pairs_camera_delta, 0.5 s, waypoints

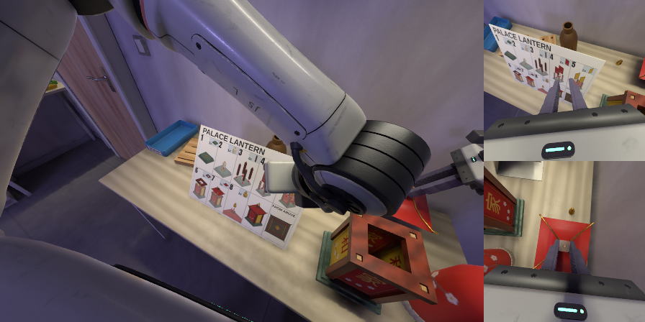R 536 90 510, -31 52 80, 53 -60 60, 25. L 100 48 389, 0 16 99, 100 -1 0, 24. Base. Camera 585, 0 -70 -71

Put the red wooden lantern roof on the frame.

R: position x=-35 y=-55 z=-98 rotation rx=+0.0 ry=-1.3 rz=-1.0 grip=-25 | L: position x=+0 y=+0 z=+0 | base forward=+0 left=+0 turn_left=+0.0
